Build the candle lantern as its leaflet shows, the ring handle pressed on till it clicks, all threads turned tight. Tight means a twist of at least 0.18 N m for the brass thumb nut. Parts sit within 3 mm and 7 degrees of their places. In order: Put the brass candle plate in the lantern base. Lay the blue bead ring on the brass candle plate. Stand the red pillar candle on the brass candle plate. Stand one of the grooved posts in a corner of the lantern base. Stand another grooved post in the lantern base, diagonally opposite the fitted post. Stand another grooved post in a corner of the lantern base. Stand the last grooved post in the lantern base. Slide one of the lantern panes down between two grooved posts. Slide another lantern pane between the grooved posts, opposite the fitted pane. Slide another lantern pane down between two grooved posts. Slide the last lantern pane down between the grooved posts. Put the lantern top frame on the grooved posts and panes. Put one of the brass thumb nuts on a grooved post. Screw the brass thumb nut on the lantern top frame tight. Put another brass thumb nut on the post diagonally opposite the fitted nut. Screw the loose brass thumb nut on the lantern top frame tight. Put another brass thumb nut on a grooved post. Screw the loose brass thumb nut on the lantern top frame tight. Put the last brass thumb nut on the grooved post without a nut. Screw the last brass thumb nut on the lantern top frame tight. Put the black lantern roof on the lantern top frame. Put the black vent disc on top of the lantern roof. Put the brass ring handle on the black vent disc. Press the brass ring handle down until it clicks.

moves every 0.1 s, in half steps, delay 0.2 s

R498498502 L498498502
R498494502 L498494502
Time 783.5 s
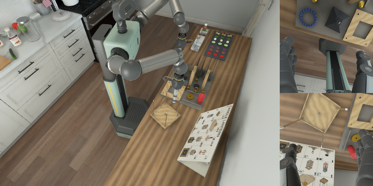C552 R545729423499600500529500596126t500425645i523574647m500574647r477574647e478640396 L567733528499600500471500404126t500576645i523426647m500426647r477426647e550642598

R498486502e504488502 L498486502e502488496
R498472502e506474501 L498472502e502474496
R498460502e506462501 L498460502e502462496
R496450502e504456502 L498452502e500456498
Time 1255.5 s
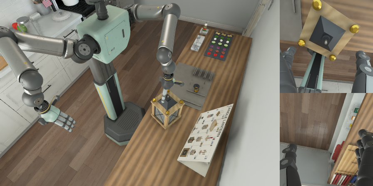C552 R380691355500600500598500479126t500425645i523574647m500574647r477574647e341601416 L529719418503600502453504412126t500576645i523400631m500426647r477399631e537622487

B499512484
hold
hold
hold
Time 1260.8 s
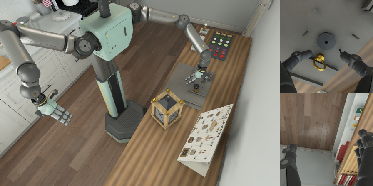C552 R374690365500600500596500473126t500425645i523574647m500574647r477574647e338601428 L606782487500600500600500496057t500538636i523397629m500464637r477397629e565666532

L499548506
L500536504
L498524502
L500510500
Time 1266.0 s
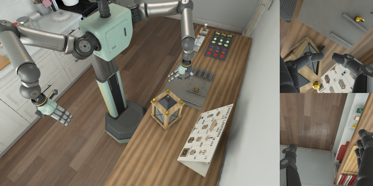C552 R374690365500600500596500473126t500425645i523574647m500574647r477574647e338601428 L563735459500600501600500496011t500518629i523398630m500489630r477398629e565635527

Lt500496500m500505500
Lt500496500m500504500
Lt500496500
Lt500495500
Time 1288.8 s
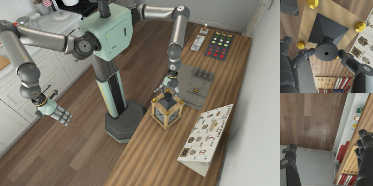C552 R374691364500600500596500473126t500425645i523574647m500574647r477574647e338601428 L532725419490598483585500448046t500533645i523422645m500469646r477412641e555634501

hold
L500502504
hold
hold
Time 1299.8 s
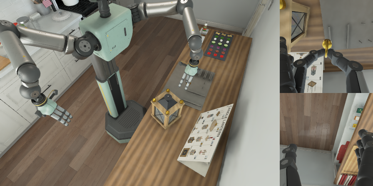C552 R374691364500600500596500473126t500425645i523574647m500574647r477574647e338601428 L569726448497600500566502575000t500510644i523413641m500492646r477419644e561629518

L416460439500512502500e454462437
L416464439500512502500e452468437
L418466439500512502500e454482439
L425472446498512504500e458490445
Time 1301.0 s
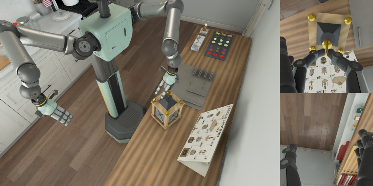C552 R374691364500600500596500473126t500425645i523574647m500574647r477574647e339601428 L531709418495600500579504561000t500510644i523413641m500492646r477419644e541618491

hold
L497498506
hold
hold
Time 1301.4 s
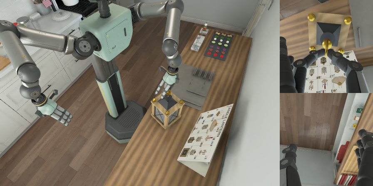C552 R374691364500600500596500473126t500425645i523574647m500574647r477574647e338601428 L531709418495600500579504561000t500510644i523413641m500492646r477419644e541618491

L502498504
hold
L502504502
L504514502
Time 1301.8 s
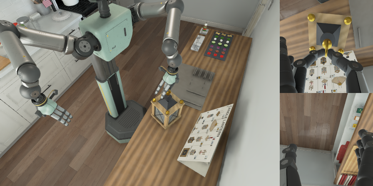C552 R374691364500600500596500473126t500425645i523574647m500574647r477574647e338601428 L531709419495600500579504561000t500510644i523413641m500492646r477419644e542618491

L504522502
L504520502
L502516504
L500512504
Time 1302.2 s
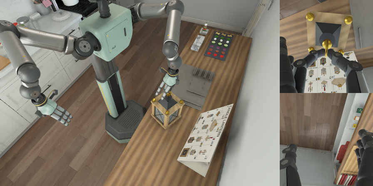C552 R374691364500600500596500473126t500425645i523574647m500574647r477574647e338601428 L532713418495600500579504561000t500510644i523413641m500492646r477419644e542620490

L500508504
hold
hold
hold
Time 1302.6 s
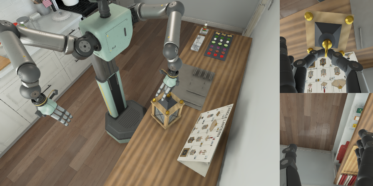C552 R374691364500600500596500473126t500425645i523574647m500574647r477574647e338601428 L532715418495600500579504561000t500509644i523413641m500492646r477419644e542621490

hold
L498502504
hold
L498502504
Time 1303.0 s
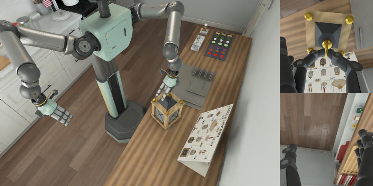C552 R374691364500600500596500473126t500425645i523574647m500574647r477574647e339601428 L532715418495600500579504561000t500509644i523413641m500492646r477419644e542621490

L498504504
hold
L500504504
Lt500491496
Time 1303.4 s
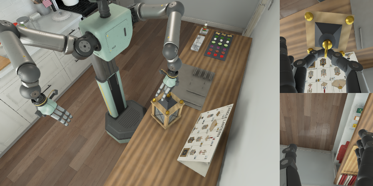C552 R374691364500600500596500473126t500425645i523574647m500574647r477574647e339601428 L532716418495600500579504561000t500505642i523413641m500499643r477419644e542622490

hold
L498498504
Lt500492496
Lm500516491
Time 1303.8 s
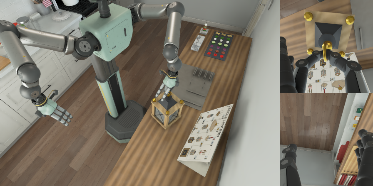C552 R374691364500600500596500473126t500425645i523574647m500574647r477574647e338601428 L532716418495600500579504561000t500504642i523413641m500498644r477419644e543622490

hold
L502498504
L501498506500498498500
L501500506500498496500
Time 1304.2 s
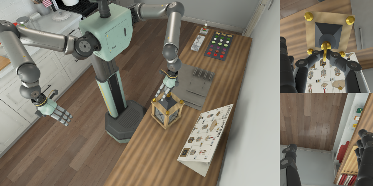C552 R374691364500600500596500473126t500425645i523574647m500574647r477574647e338601428 L532716418495600500579504561000t500504642i523413641m500498644r477419644e543622490

L501500506501498494500
L501500506503498494500
L501498506502498496500
L499498506500498498500
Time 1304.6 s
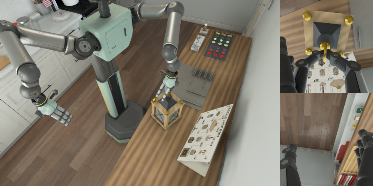C552 R374691364500600500596500473126t500425645i523574647m500574647r477574647e338601428 L532717419498600501578501562000t500504642i523413641m500498644r477419644e542622490

hold
hold
hold
Lt500491496
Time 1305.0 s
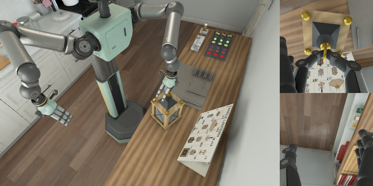C552 R374691364500600500596500473126t500425645i523574647m500574647r477574647e338601428 L532717419499600501578500563000t500504642i523413641m500497644r477419644e542621489

hold
L500500504
L500502504m500518490
L500502504
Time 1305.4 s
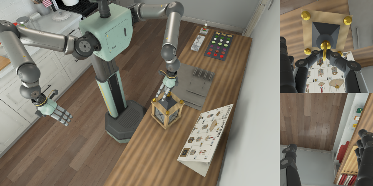C552 R374691364500600500596500473126t500425645i523574647m500574647r477574647e338601428 L532717419499600501578500563000t500504642i523413641m500496645r477419644e542621489

hold
L500500504m500519489
hold
Lm500520489
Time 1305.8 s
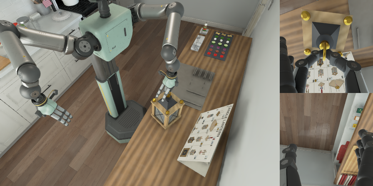C552 R374691364500600500596500473126t500425645i523574647m500574647r477574647e338601428 L532717419499600501578500563000t500504642i523413641m500496646r477419644e542622489

hold
L500498502
Lt500490496
L502498502m500522487
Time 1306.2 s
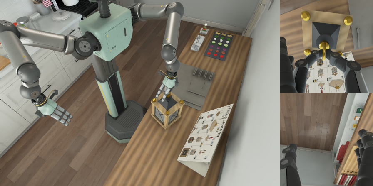C552 R374691364500600500596500473126t500425645i523574647m500574647r477574647e338601428 L532717419499600502578500563000t500504642i523413641m500494647r477419644e542622489

L502500504
L500504504
L500504504t500490495
L500504504
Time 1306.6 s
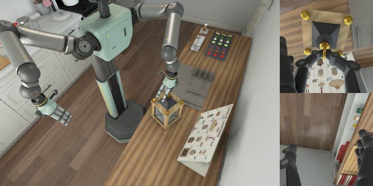C552 R374691364500600500596500473126t500425645i523574647m500574647r477574647e338601428 L533718419499600502578500563000t500504643i523413641m500496646r477419644e542622489

L500506504
Lm500521488
hold
hold
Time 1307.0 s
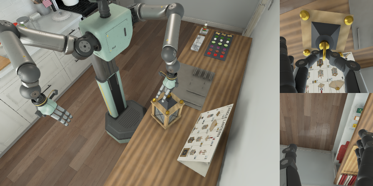C552 R374691364500600500596500473126t500425645i523574647m500574647r477574647e338601428 L533719419499600502578500563000t500504643i523413641m500495646r477419644e542623489

L498504502t500497499i500493495m500510495r500490494
L496510502498502498500t500503502i500492494m500499500r500488492
L494512499498504498500t500508502i500492494m500496500r500488492
L494510499498504500500t500509501i500491493m500495499r500489492
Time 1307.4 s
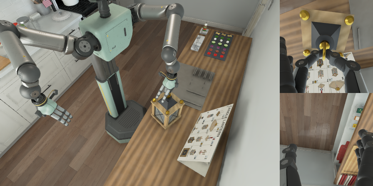C552 R374691364500600500596500473126t500425645i523574647m500574647r477574647e338601428 L533720419499600501578500563000t500504643i523410639m500494647r477415642e542623488

L496506502498504500500t500507501i500492493m500497499r500490492
Lr500492494
L500500504i500496497r500495496
hold
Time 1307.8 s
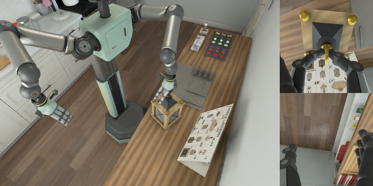C552 R374691364500600500596500473126t500425645i523574647m500574647r477574647e338601428 L531722418500600500580500561005t500512644i523400632m500489647r477401632e542625488

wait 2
L502500504t500499500m500502500
L502502504t500496499i500502502m500506498r500501501
L502504504t500499500i500501500m500501500r500500499
L500504504t500498500m500503499
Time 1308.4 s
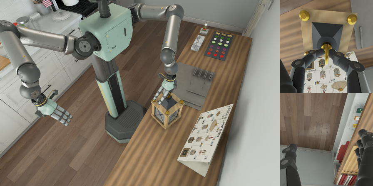C552 R374691364500600500596500473126t500425645i523574647m500574647r477574647e338601428 L532723418500600500580500561006t500513645i523397629m500489647r477398629e542625488

L500504504t500500501i500500499m500499501
L500504504i500496496m500498501r500496496
L500510504i500496496r500496496
L500514504m500497502r500496496
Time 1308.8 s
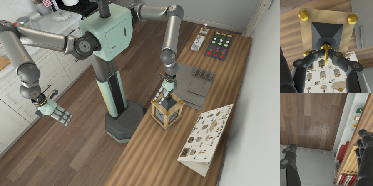C552 R374691364500600500596500473126t500425645i523574647m500574647r477574647e338601428 L532723418500600500580500561000t500511645i523401633m500492645r477401632e542625488

L501520506m500496503r500496496
L501524506m500495503r500496496
L502530504m500494504r500496496
L502536504i500496496
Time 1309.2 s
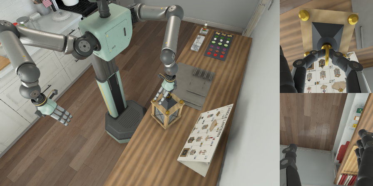C552 R374691365500600500596500473126t500425645i523574647m500574647r477574647e339601428 L531724418500600500580500561000t500511645i523402633m500493645r477401632e542626488

Lm500493505
Lm500492505
Lt500497499m500497502r500496497
L503536506t500494498i500498498m500503500r500498499
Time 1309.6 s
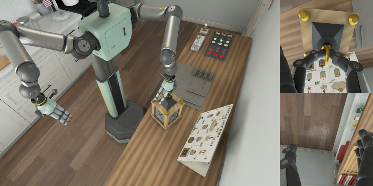C552 R374691365500600500596500473126t500425645i523574647m500574647r477574647e339601428 L531724418500600499579500561000t500511645i523402633m500493644r477401633e542626487

Li500500499r500501501
Li500501501m500504500r500504503
L502532504i500501500r500504503
L502524504
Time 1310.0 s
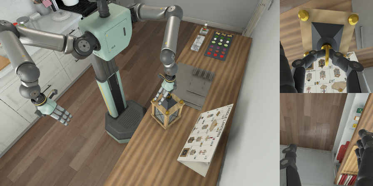C552 R374691365500600500596500473126t500425645i523574647m500574647r477574647e339601428 L532724418501600499579500561001t500511644i523404635m500493643r477401632e542626487

L502512504i500500499r500504503
L502500504i500505503r500505503e500494502
L502488504e498484504
L499482506i500504503r500504502
